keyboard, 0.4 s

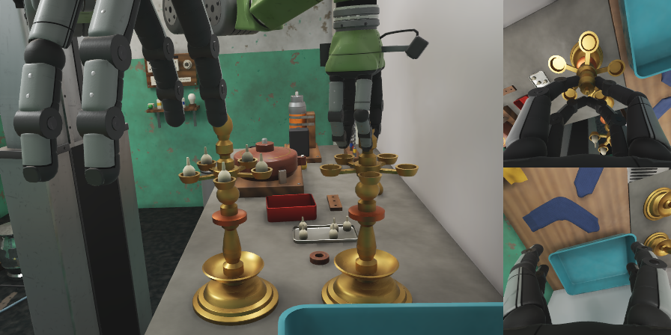R -70 50 287, 0 100 0, 31 0 95, 126, tips 18 -74 147, 18 74 147, -18 74 147, -18 -74 147. L 140 142 628, 0 100 -1, -44 -1 -90, 16, tips 18 16 144, 18 -17 144, -18 -4 145, -18 4 145. Base. Camera 391, -2 27 96, 100 6 0

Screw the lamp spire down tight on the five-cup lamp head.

L> d1 r4 s3 x15
